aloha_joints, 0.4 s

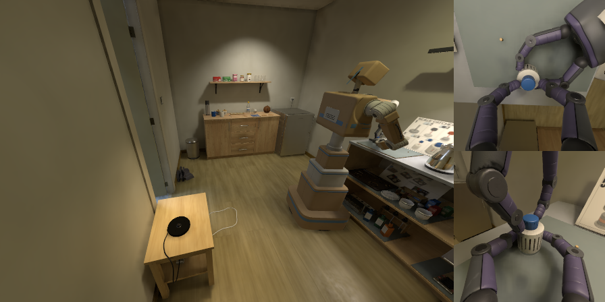R joints 40 7 -84 67 12 -2 135, 478 117 39, 56 80 -21, 82 -57 0, 37, tips 0 -26 145, 0 28 146. L joints 92 -3 -105 46 -80 12 158, 480 121 75, 0 0 -100, -95 -31 0, 31, tips 0 24 146, 0 -23 146. Torso joints 536. Base. Camera -973 -1319 615, -2 90 -44, 100 3 0
[1.613, -0.049, -1.838, 0.802, -1.392, 0.208, 2.753, 0.24, 0.000, 0.024, 0.146, 0.000, -0.023, 0.146, 0.704, 0.117, -1.465, 1.168, 0.213, -0.040, 2.359, 0.29, 0.000, -0.026, 0.145, 0.000, 0.028, 0.146, 0.536, 0.000, 0.000, 0.000]

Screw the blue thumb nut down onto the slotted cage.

[1.613, -0.052, -1.839, 0.798, -1.393, 0.209, 2.753, 0.17, 0.000, 0.020, 0.146, 0.000, -0.018, 0.146, 0.704, 0.118, -1.465, 1.169, 0.213, -0.040, 2.359, 0.18, 0.000, -0.010, 0.139, 0.000, 0.004, 0.139, 0.536, 0.000, 0.000, 0.000]
